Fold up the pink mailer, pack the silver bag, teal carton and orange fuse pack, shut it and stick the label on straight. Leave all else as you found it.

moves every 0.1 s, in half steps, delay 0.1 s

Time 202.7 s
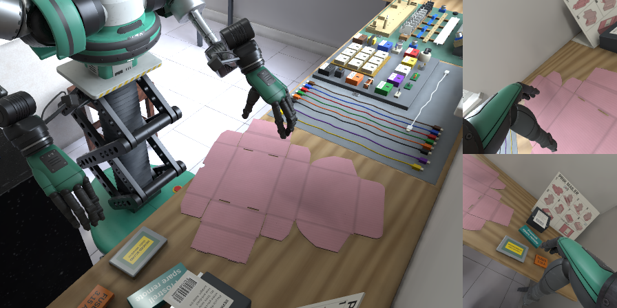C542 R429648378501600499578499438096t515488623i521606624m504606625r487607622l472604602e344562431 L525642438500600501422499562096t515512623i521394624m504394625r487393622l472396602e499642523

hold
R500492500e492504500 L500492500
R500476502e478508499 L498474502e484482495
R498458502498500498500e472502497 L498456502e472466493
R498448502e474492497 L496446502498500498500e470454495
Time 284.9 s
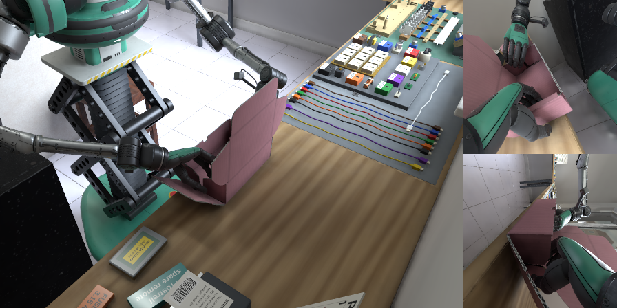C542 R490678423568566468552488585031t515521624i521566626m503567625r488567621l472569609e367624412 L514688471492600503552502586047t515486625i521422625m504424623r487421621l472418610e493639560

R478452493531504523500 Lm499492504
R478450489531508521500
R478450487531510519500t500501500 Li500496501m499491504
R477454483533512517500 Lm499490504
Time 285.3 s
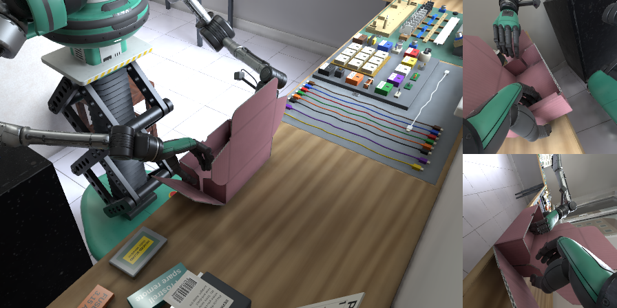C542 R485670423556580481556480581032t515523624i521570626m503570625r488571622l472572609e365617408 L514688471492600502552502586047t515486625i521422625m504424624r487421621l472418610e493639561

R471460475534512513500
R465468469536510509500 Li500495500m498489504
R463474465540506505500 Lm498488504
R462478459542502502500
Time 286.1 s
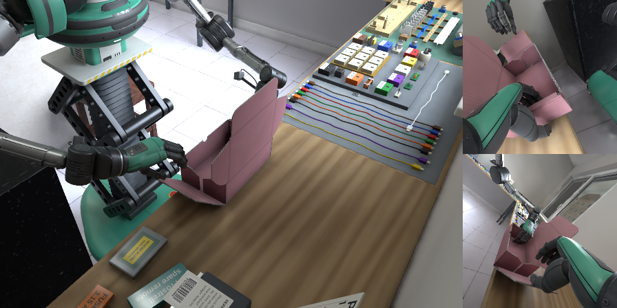C542 R467655410545586526566449555032t515523624i521570626m503570625r488571622l472573609e356610407 L514688471492600502552502586049t515485625i521418626m504424624r487421621l472418610e493639561

R455538422516492491500 Li500502500m498484505
R464540435510494490500 Li500503500m499483505
R476530453506496494500
R489518474e516506497
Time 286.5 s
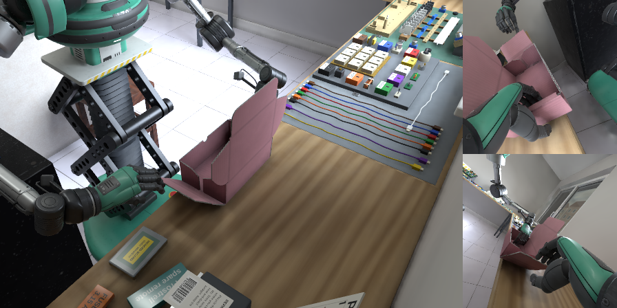C542 R457661396548578541559437550032t515523624i521570626m503570625r488571622l472573609e359617409 L514688471492600502552502586049t515485624i521419626m504424624r487421621l472418610e493639561

Re506496496 Li500502500m498482505
Li500502500
R504504498 Lm498482505
R506506498502502500500t500498500i500502499m501502500r500502500l500502500
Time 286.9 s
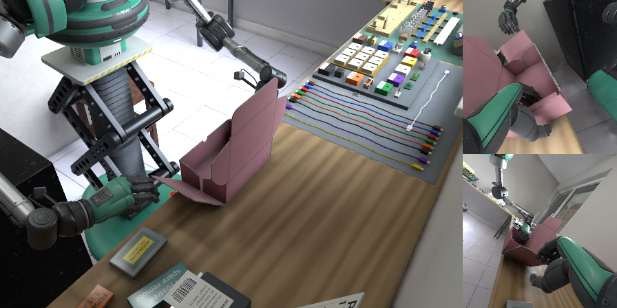C542 R455663393548577542558436550032t515523624i521570626m503570625r488571622l472573609e361617409 L514688471492600502552502586048t515485624i521421626m504423624r487421621l472418610e493639561

R512510504500504500500 Li500499500m498481505
R518518513500506502500i500502500 Lm498481504
R527526521500510502500
R533534525498512502500 Lm498480504
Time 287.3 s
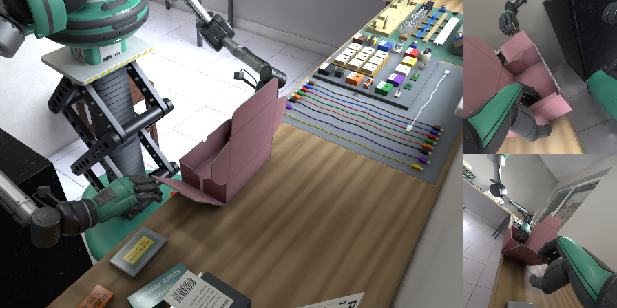C542 R457664394549577540560436549035t515522624i521572625m504572625r488573622l472574609e361618410 L514687472492600502552502586048t515485624i521421626m504423624r487421621l472418610e493639561

R537538529498514502500
R537534529498514502500t500497500i500502500m500503500r500503500l500503500
R531512529500508500500t500493500i500507500m500508500r500507500l500508500 Lm498480504
R525488529502500498500e498496498
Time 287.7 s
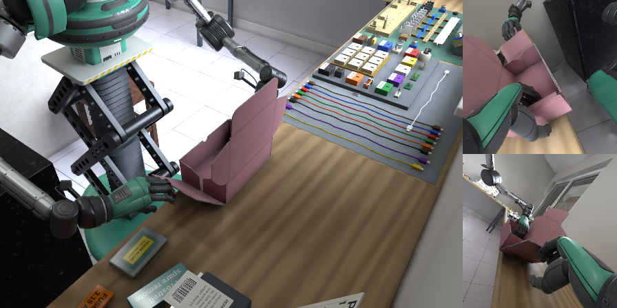C542 R464672400552578535565438543036t515521624i521572626m504572625r488573622l472575609e360622413 L514688472492600502551502586049t515485624i521420626m504423624r487421621l472418610e493639561

R523476529502496498500
R525474529502494498500t500499500i500501500m500501500r500501500l501500500 Lm498479504
R531480533502488500500t500496500i500504500m500503500r500504500l500503500
R539488537500480502500
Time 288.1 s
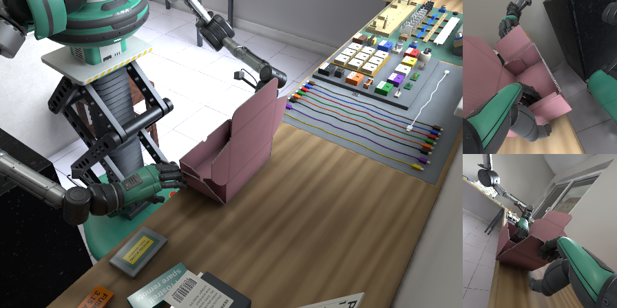C542 R469667407552577536564436544049t515515624i521579626m504579625r488579622l472582609e360621412 L514688472492600502551502586049t515485624i521420626m504423624r487421621l472418610e493639561

R541492540498476502500i500503500r500503500
R543494540498476504500m500502500
R541502540498480504500t500498500i500501500m500503500r500501500l501501500 Lm498478504
R541512538498480502500
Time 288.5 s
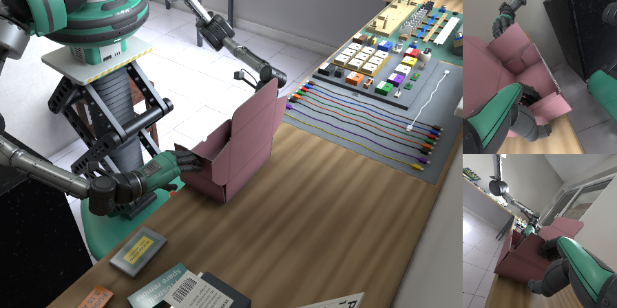C542 R476665416545578543557438554056t515512624i521582626m504582625r488583622l472585610e370624411 L514688472492600502551502586049t515485624i521420626m504423624r487421621l472418610e493639561

R541520538500482500500m500501500e554514502
R539522535500482500500i500502500
R529528527494490506500 L500528500508500500500
R519532517488496510500t500503500i500501500m500497500r500497500l500498500
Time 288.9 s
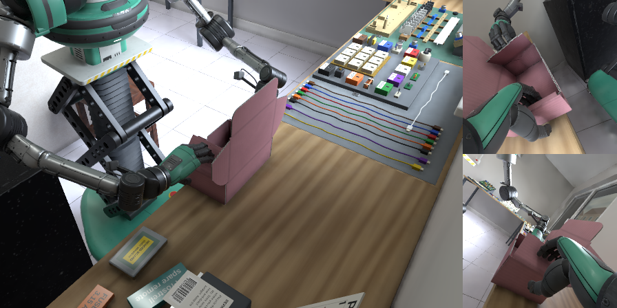C542 R483668425538579549549438562057t515510624i521580625m504584625r488583622l473586609e381627412 L514688472492600502551502586049t515485624i521420626m504423624r487421621l472418610e493639561

R512532510481500515500t501504500i500497500m500499500l500497500
R508534506475502519500t501512499i500492499m500498500r500494500l500494500 Lm498477503
R508536504475502519500t501522497i500487499m500495500
R506538502477500517500t501517498i500489499r500496500l500496500
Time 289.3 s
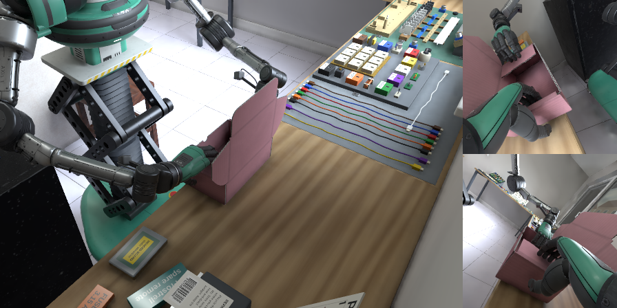C542 R486673428531586541552449568054t515513624i521581625m504583625r488581622l473583610e384626411 L514688472492600502551502586049t515485624i521420626m504422624r487421621l472418610e493639561

R504534498479500517500t500507499m500495499r500496500l500496500
R502532496479500515500t500498501i500496500m500497500r500493500l500493500 L498526500i500501500
R502528496481500513500
R500522494485500513500t500501500i500495500m500497500r500494500l500494500
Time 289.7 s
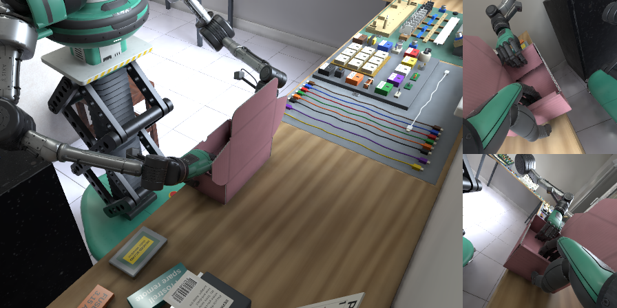C542 R486680428518595524558470576033t516527623i521573625m504577624r488574622l473576610e386624410 L514688472492600502551502586049t515485624i521420626m504422624r487421621l472418610e493639561

R500514492488500512500t500504500i500494500m500496500r500498500
R498510492488500510500t500506499i500494499m500496500r500498500l500497500
R496506492490500508500t500506499i500493499m500496500r500498499l500497500 Lm498479504
R492508490492500508500t500507498i499491498m500496499l500497500
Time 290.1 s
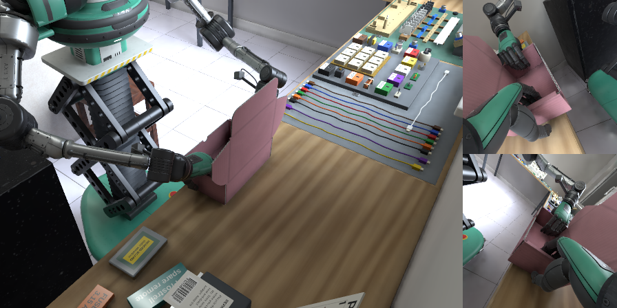C542 R485683428511598515560482578029t516528623i521570625m504573625r488571622l473571610e388623409 L514688472492600502551502586049t515485624i521420626m504421624r487421621l472418610e493639561

Rt500507498m500496499l500497500
Rt501508498i500491498m500496499r500499500 Lm498484504
Rt501509498i500490499m500497500 Lm498486504
Rt501510497i500490498m500497500 Lm498487504
R496508496506500496500t501511497i500489498m500496500r500498500l500498500 Lm499488504
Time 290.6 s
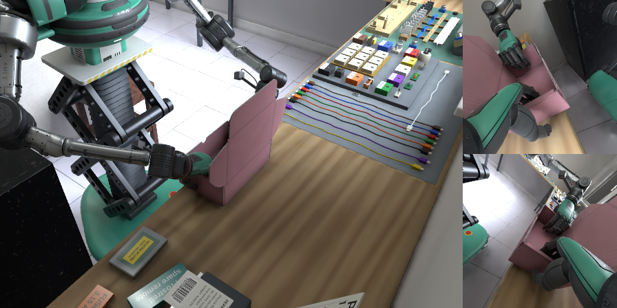C542 R484683427508599510560487579022t515532623i521568625m504570624r487570621l473567610e388622408 L514687471492600502551503586051t515485624i521421626m504416625r487421621l472418610e493639561

R496508494512500492500t502513496i500487497m500495499e488504502
R496508494516500491500t502514496e490506504 Lm499489504
R498506496514500491500t502515495i500487497m500495499r500498500l500497499 Lm499489504
R498506496510500494500t502516494i499486496m500494498r500497500 Lm499490504
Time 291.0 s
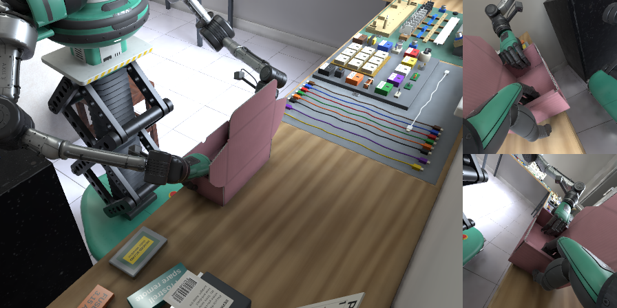C542 R484683426513598517559479578020t515533622i521567625m504569625r487569621l472567610e387622408 L514687471492600501551503586051t515485624i521421626m504417625r487421621l472418610e493639561

Rt502517494i499485496 Lm499490504
Rt503518494i499484496m500494498r500496499 Lm499491504
Rt503519493i500484495m500493498
Lm499492504
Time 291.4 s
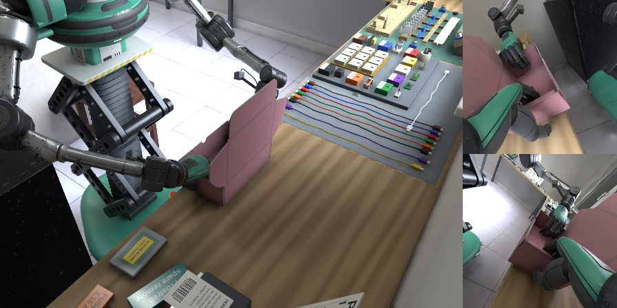C542 R484683426515597520559475577019t515533622i521567626m504568625r487568622l472567609e386623409 L514687471492600501551503586051t515485624i521421626m504418625r487421621l472418610e493639561

Rt503521492i500483495
Rt503522491i499483494r501496499 Lm499492504
R500506498502500498500t503523491i499482494m501493497 Lm499493504
R500506498504500496500t504524490i499481494
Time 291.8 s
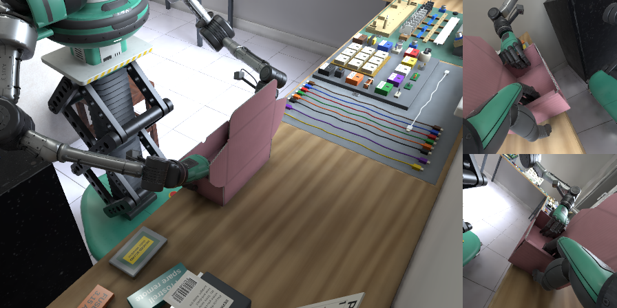C542 R484683426515597520559475577019t515534622i521567626m504568625r487568622l472567609e386623409 L514687471492600501551503586050t515485624i521421626m504418626r487421621l472418610e493639561

R500506498506502496500
R500504498508502496500t504526489i500480493m500492497 Lm499493504
R500504498 Lm499493503
R502504500504500498500t504528488i499480493m500492498r500496499 Lm500494503
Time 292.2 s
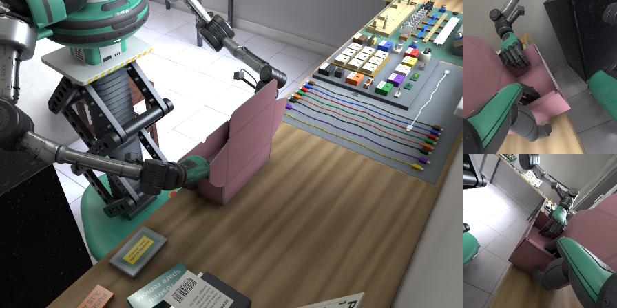C542 R484683426518596523558471576015t515535622i521565625m504566624r488567621l472567609e386624410 L514687471492600501551503586050t515485624i521421626m504419626r487421621l472418610e493639561

hold
hold
Rl501497500
hold
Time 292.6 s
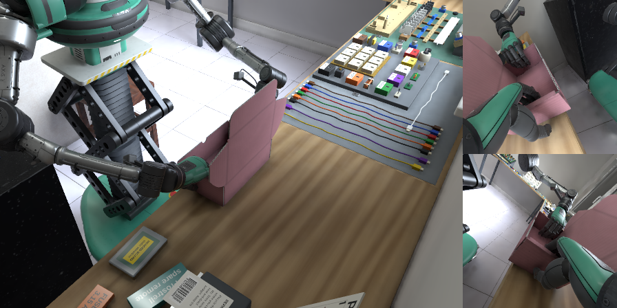C542 R484683426518595524558470576010t515537622i520561624m504563624r488564621l472566609e386624410 L514687471492600501551503586050t515485624i521421626m504419625r487421621l472418610e493639561

Lm499494503
hold
R504502498500500500500i500485494r500498500l500497499 Lm499495503
hold
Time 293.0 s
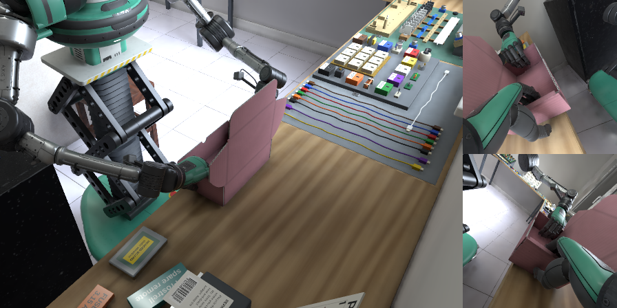C542 R484683426518595524558470576009t515537622i520560624m504562624r488564621l473565609e386624410 L514687471492600502551503586050t515485624i521421626m504419625r487421621l472418610e493639561

R504502500t504527487i500483494m500494498
hold
R504502498500500500500 Lm500496504
Rt504527487i499484494m500496499r500497499
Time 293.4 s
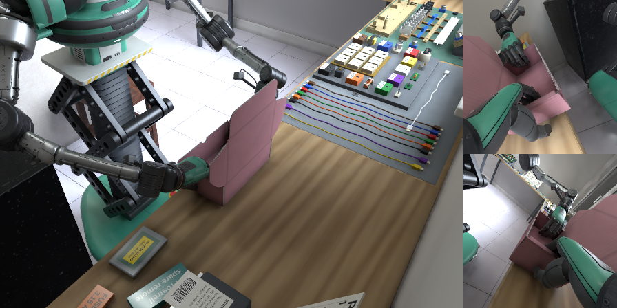C542 R484684425518596523558471576005t516539622i521558624m504560623r488562621l473564609e386624410 L514687471492600502551503586050t515485624i521421626m504419625r487421621l472418610e493639561

Ri499483494m500496499l500497500
hold
Rt503524489i499485494r500498500 Lm499496503
R504502504500502502500t501511495i499493497m500498499r500499500l500499500
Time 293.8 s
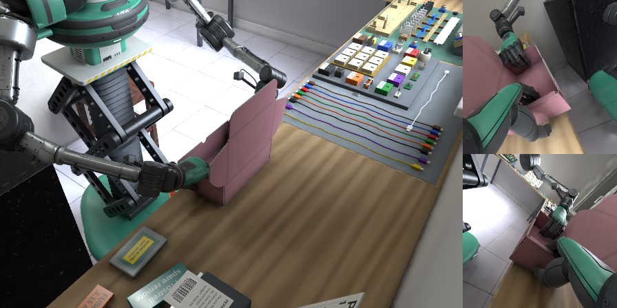C542 R483684425518596523557471577004t516540622i521558625m504560624r487561620l473564609e386624409 L514687471492600501551503586050t515485624i521421626m504420626r487421621l472418610e493639561

R506504508494502508500t500500499i500501500m500501500r500501500l500501500
R506504508488502512500t500499500i500502500r500502500l500502500 Lm499497503
R506504506486500511500t501499500i500503500m500503500r500503500l500503500
R506504506486500511500t501499500i500503500m500503500r500503500l500503500 Lm500497503
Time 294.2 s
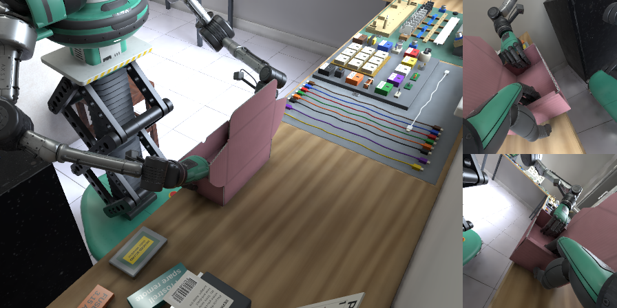C542 R484684426514598517559478577007t515537622i521559625m504560624r487562621l473564609e386623409 L514687471492600502551503586050t515485624i521421626m504420625r487421621l472418610e493639561

R506502504486500511500t501498500i500504500m500504500r500504500l500504500
R506502502490500510500m500502500r500502500l500502500
Rr500499500
Rr500499500
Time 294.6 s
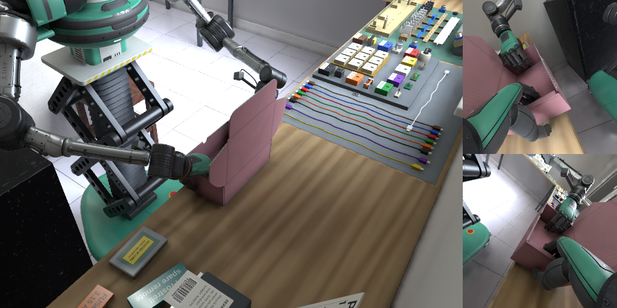C542 R484684426506600508560490579015t516534622i521563625m504564624r487566621l473568609e389621408 L514687471492600501551503586050t515485624i521421626m504420625r487421621l472418610e493639561

Rt500497501m500502502r500501501l500499500
Rt499494502i500497501m500498502r500497501l500495500
Rm500497501
Ri500496500m500495500r500495500l500495500 Lm499498503
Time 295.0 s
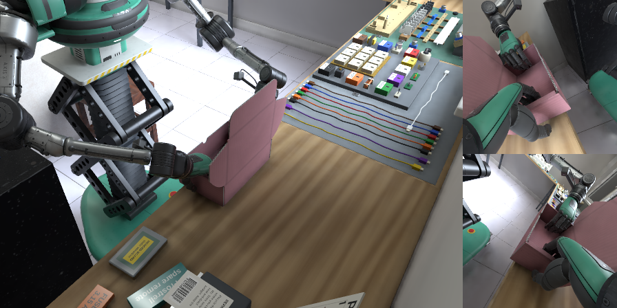C542 R484684426506600507560491579019t515530624i521563626m504564626r487564622l473566609e389621408 L514687471492600501551503586050t515485624i521421626m504420625r487421621l472418610e493639561

Ri500494500m500494500r500495500l500495500
Ri500494500m500495500r500495500l500495500
Ri500494500m500494500r500495500l500495500
Ri500493500m500494500r500495500l500495500
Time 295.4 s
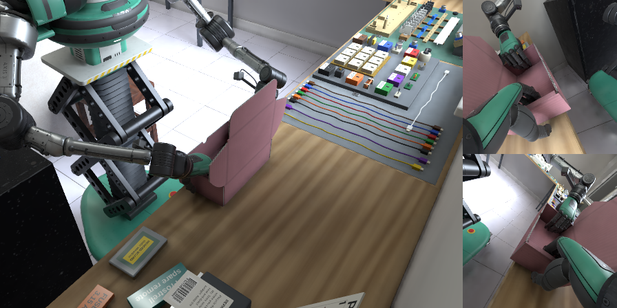C542 R484684426506600507560491579015t515528624i521557626m504558626r487558622l473560609e389621408 L514687471492600501552503586050t515485624i521421626m504420625r487421621l472418610e493639561

Rt500502500i500497499m500499500r500499500l500494500
Rt501512497i499493497m501498498r500498499l500494500
Rt502525492i499487493m501495496r501496498l500498500 Lm500499503
Rt504534485i499482490m501492495r501495498l501497499
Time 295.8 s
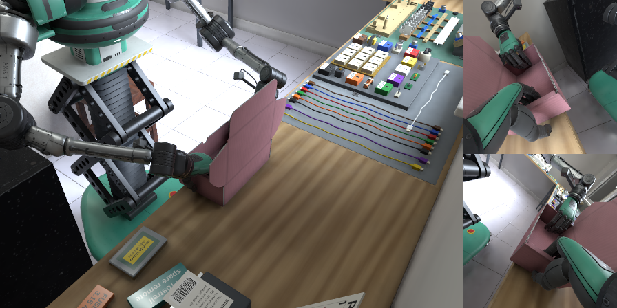C542 R484684427506600508560491579007t515532624i521552626m504555625r487555621l472554610e389621408 L514687471492600501552503586050t515485624i521421626m504419625r487421621l472418610e493639561

Ri499482489l501497499
Rt504532485i499479489m500491496
hold
Ri500479490l502496499
hold
R500500496506502496500 Lm499499503
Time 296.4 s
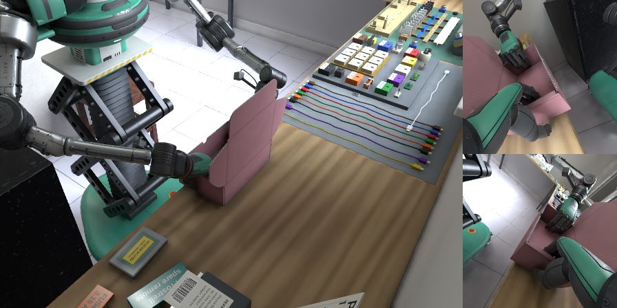C542 R484684427506600507560491580004t515535623i520553625m504554624r488554621l472555610e389621408 L514687471492600501552503586050t515485624i521421626m504420625r487421621l472418610e493639561

R500500494512502490500
R500500494519502487500
R500498494521502487500 Lm499500503
R500498494514502491500m501491496l501494498
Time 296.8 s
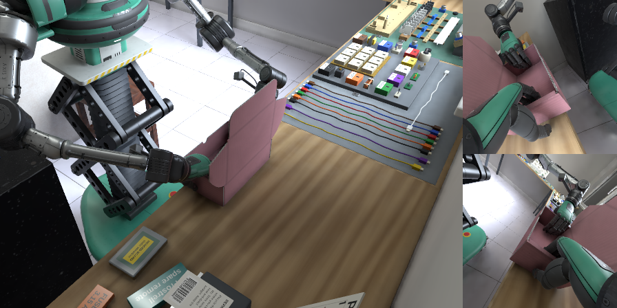C542 R484684426512598514559482579003t515535623i521553625m504554624r488555621l472556610e387622409 L514687471492600501552503586050t515485624i521421626m504420625r487421621l472418610e493639561

hold
Lm500499502
hold
hold
hold
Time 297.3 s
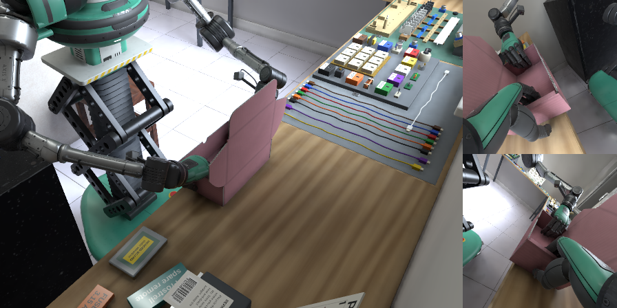C542 R484684426515597520558475578003t515535623i521553625m504553625r488555621l472556610e386624409 L514687471492600501552503586050t515485624i521421626m504420625r487421621l472418610e493639561

Rt504530486i498481491r500495498l502493498 Lm499500503
R502504496506504496500t503525490i498484493m500492496r500496498
R502510496510504494500t502521492i499486494m500493496
R502516494512504492500t502518494i500487495m500494497r501497499l502494498
R502524494512504492500t502517495i502488496m501495498 Lm500501504
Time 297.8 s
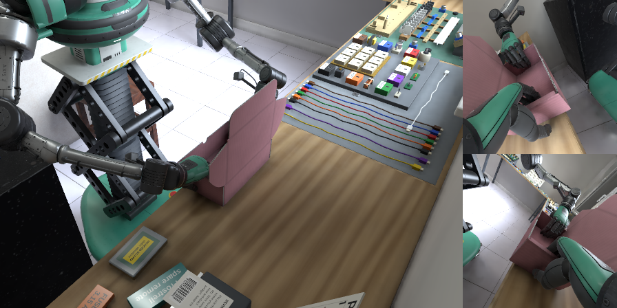C542 R484684427517596522557472577004t515534623i518552625m504553625r487554621l472556610e386624410 L514687471492600502552503586050t515485624i521421626m504420625r487421621l472418610e493639560

R500528494510504494500t501516495i499490496m501496498r500498499l501495498
R500532494l500496499
R500534494i499491496m500497499r500499500l500497499
R500536494t501517495m500498499 Lm501502502
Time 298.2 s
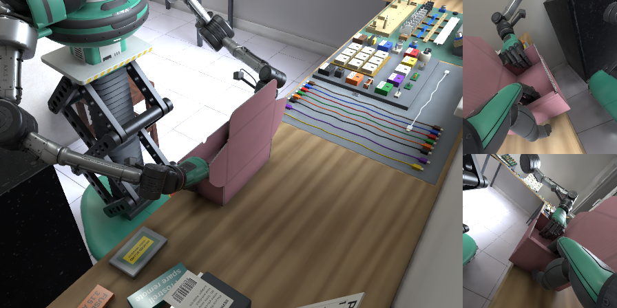C542 R484685427520595525556468577005t516532624i522551625m504552624r487553621l473556610e387626411 L514687471492600501551503586050t515485624i521421626m503419626r487421621l472418610e493639560

hold
Rt501516496i499492497l500497499
R498536494 Lm501502502
hold
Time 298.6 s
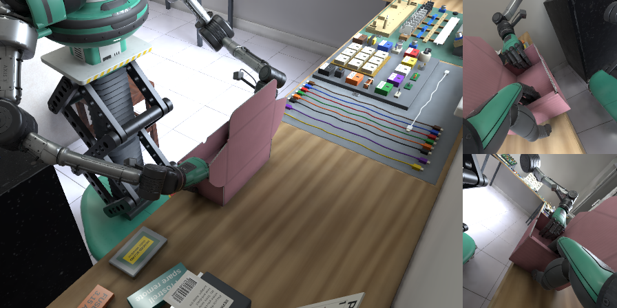C542 R484685426521595525556468577005t516532624i522552625m504553624r488554622l473557610e387626411 L514687471492600501551503586050t515485624i521421626m503420626r487421621l472418610e493639560

Rl499498499
Lm501503502
R498532496r500498499
R498522498504502502500t501520493i498489495m500496498l499498500 L502522506
R496508502500502504500t501521493 L502514506m501503501
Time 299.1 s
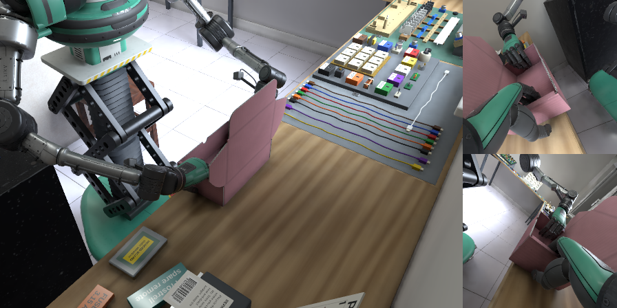C542 R484685426521595524556468576005t516532624i522552625m504553624r488554621l473558609e386626411 L514687471492600501551503586050t515485624i521421626m504420626r487421621l472418610e493639560

R504504500 L510510504
R518504497502500502500 L520510501m501504501
R534504493500502502500 L534510497
R548504488500504504500 L548512494m499505500
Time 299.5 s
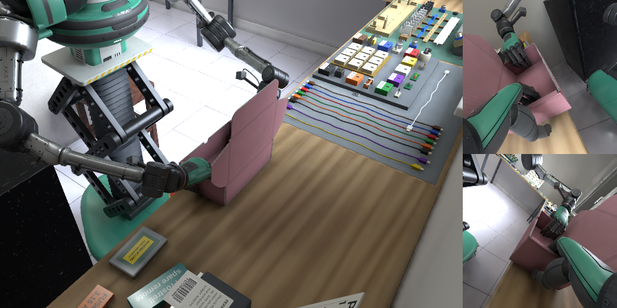C542 R486685426519596522557471577005t516533624i520552625m504553625r487554622l472558610e387625411 L516687471492600504552501586050t515485624i521421626m505419626r487421621l472418610e494639559

R557504486500504506500 L556512490
R559504484498502506500 L558512490
R557502484496502506500 L558512488m499504500
R557502484496504504500 L558510490m499504500
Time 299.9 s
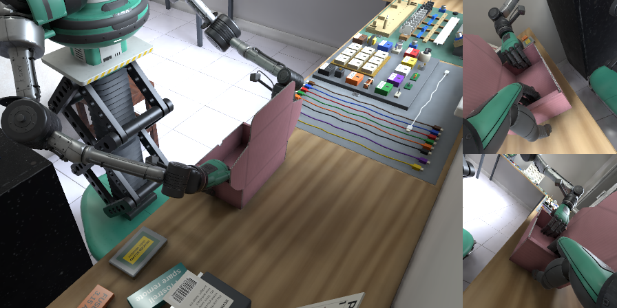C542 R497685424515597520558475577005t515533624i520552625m504553625r487555622l472558610e399625413 L527687468491600504552501586049t515485624i521421626m505421626r487421621l472418610e498635552

R557502484496504504500 L556510490m498504500
R557502486496504506500 L556510490
R548502488 L550510492
R536502491498502504500 L538510493m499502500
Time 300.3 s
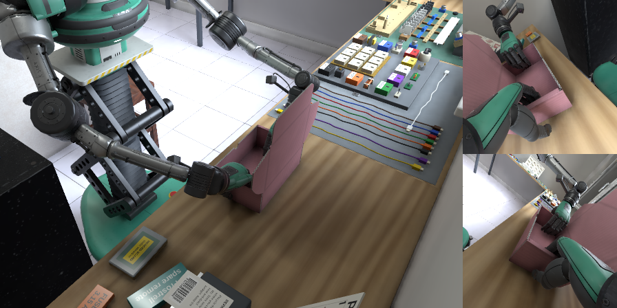C542 R508685421512598517560479577005t515533624i520552625m504553625r487555622l472558610e413622417 L538687465492600504552501586048t515485624i521421626m504422625r487421621l472418610e502629543

R520502493 L522510497m499501500
R508502496 Lm499500500
Lm500499501
R502502498500502500500 Lm500498501
hold
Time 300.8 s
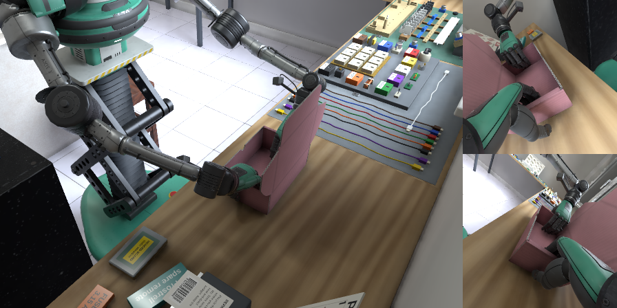C542 R512685420511598516561481577005t515533624i520551625m504553625r487555622l472558610e420620419 L542687465492600505551500586048t515485624i521421626m503423624r487421621l472418610e504625538

L502508504502500500500m500497501
Re498510506
R502500498e499518514 L502508502m500497502
Re501518518
R502500500500502500500e503516518 Lm500497502
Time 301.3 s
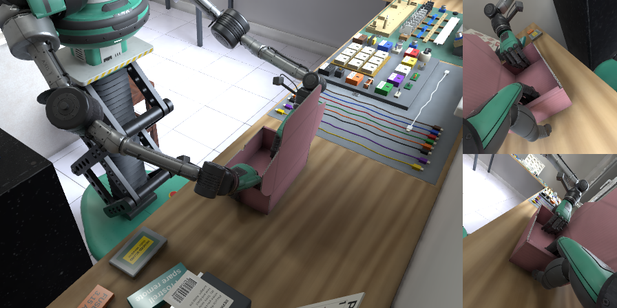C542 R512685420511598516561481577005t515533624i520551625m504553625r487555622l472558610e420622421 L542687465492600505552500586049t515485624i521421626m504422624r487421621l472418610e504625538

Re501512514
Rt504521493i500490496l500497499 Lm500496502
hold
hold
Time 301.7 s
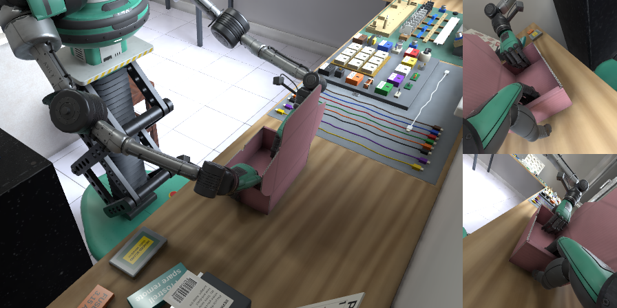C542 R512686420511598516561481577005t515532624i520551625m504553625r487555622l472558610e421624423 L542687465492600505551500586049t515485624i521421626m504422625r487421621l472418610e504624537

Rt502511497i500495498m500498499r500498499l500499500 L498484504m500495502
Rt499500500i499500500m500500501r500500501l500501500 L496458506
Rt499499500i499500500m500501500r500502500 L494428506502492500500m500499500
R498496500t499498500i499501499m500502500r500503500l500503500 L494414508500480498500m500502499
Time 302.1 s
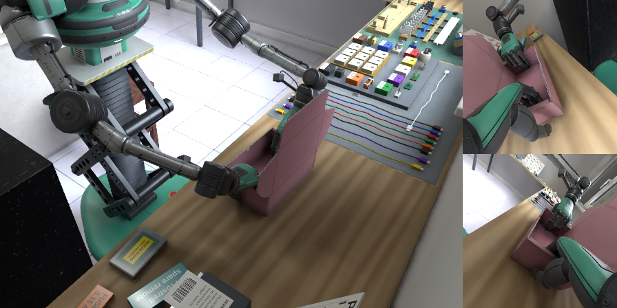C542 R512686420511598516561481577006t516532624i521553626m504553625r487554621l473557609e421624423 L542683465492600505552499586051t515485624i521421626m504418627r487421621l472418610e504625540

R496476502t499498499i500501499m500503499r500503500l500503500 L493416514500468498500
R494450504t500497500i500502500m500503500r500504500l500504500 L495428522500458498500t500497500i500503500m500505499r500503500l500501500
R490418506t500493500i500514500m500511500r500509500l501508500 L499442536500454498500t500498500i500501500m500502499r500504500l500505500
R482400503502502500500t500489500i501517500m500513500r500514500l499514500 L498454550500452498500t500491499i500505499m500503499r500504500
